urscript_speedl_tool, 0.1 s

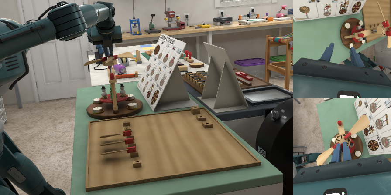R -166 204 1291, -8 80 60, 99 -1 14, 7. L -218 238 1533, 32 82 -47, -32 -37 -87, 48. Base. Camera 450, -2 29 96, 100 8 0

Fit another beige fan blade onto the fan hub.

speedl(in_tool([-0.017, 0.010, 0.029, 0.03, 0.08, 0.02]), a=5) # right
rq_move(255) # right
speedl(in_tool([0.000, 0.000, 0.000, 0.00, 0.00, 0.00]), a=5) # left
rq_move(143) # left
set_base([0.000, 0.000, 0.00])
